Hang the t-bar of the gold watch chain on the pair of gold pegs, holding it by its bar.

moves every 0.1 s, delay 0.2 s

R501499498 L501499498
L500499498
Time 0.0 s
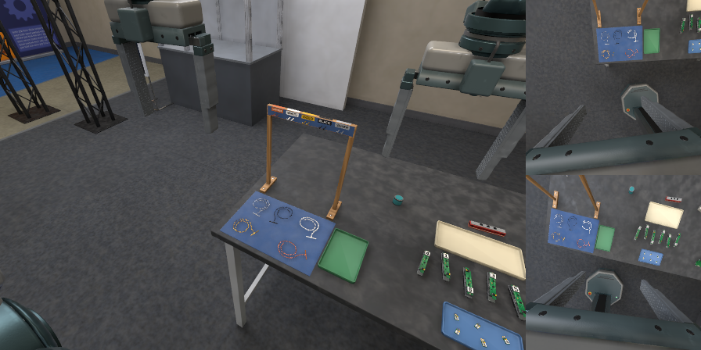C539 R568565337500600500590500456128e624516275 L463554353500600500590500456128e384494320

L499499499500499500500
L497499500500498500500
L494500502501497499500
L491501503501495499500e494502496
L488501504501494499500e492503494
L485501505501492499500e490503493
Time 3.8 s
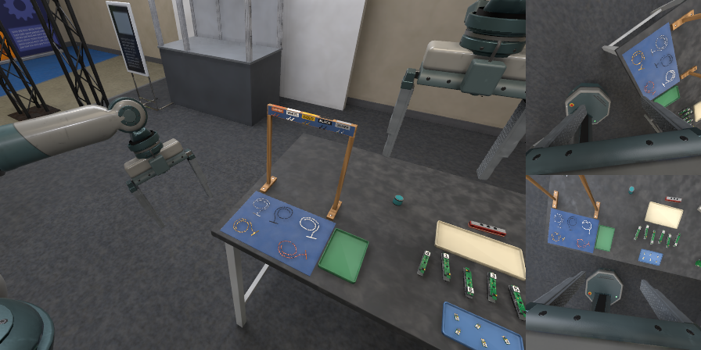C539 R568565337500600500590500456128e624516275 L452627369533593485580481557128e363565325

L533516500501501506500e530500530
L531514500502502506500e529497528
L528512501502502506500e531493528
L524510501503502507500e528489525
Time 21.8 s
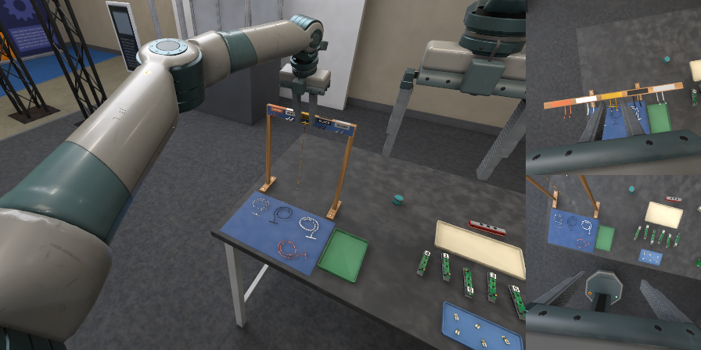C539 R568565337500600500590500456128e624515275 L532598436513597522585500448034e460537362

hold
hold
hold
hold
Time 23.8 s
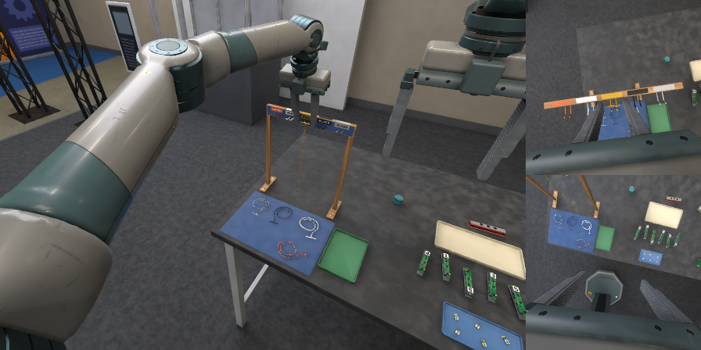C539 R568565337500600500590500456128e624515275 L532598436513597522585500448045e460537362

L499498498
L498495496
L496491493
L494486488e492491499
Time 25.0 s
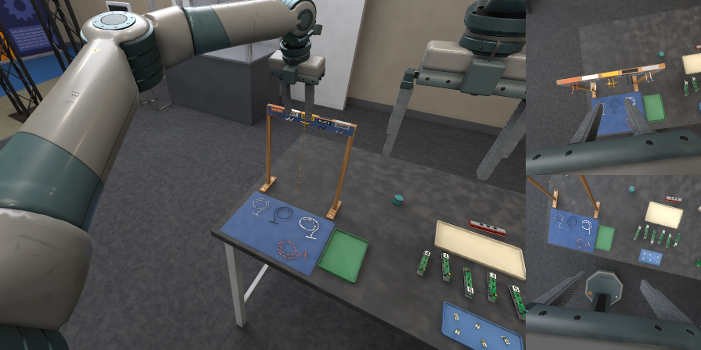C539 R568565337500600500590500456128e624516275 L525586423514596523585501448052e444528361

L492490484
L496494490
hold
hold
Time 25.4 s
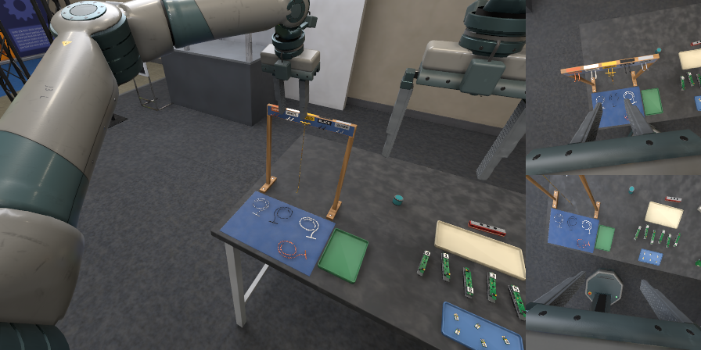C539 R568565337500600500590500456128e624516275 L520581415514596523585500448052e436525360

hold
L500499498
hold
hold
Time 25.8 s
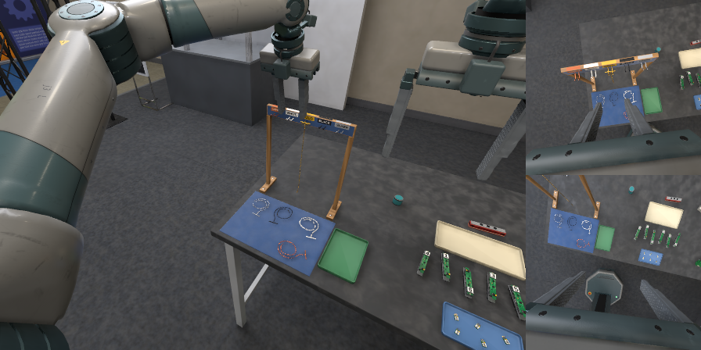C539 R568565337500600500590500456128e624516275 L519580415513597522585500448052e435524359

hold
hold
hold
hold
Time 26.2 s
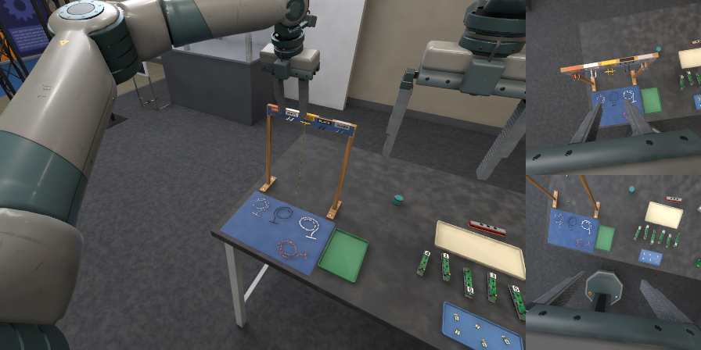C539 R568565337500600500590500456128e624516275 L519580415513597522585500448052e435524360

done
